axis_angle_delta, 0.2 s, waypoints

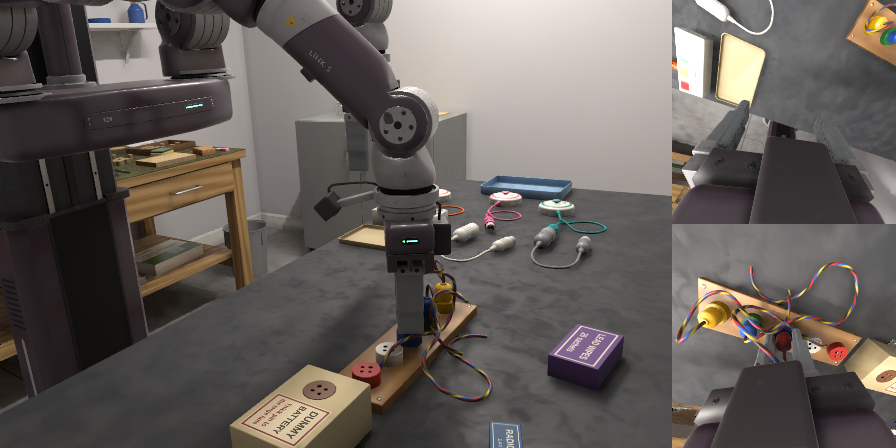R 580 -70 45, 0 0 -100, 45 -89 0, 24. L 422 160 182, 0 0 -100, 13 -99 0, 94. Camera 816 -615 341, -49 82 -29, 87 50 -6

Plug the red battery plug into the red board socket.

right position: 0.0 0.0 0.2; rotation: -0.05 -1.00 0.00 0.4; gripper: 0.0
left position: 0.0 0.0 0.0
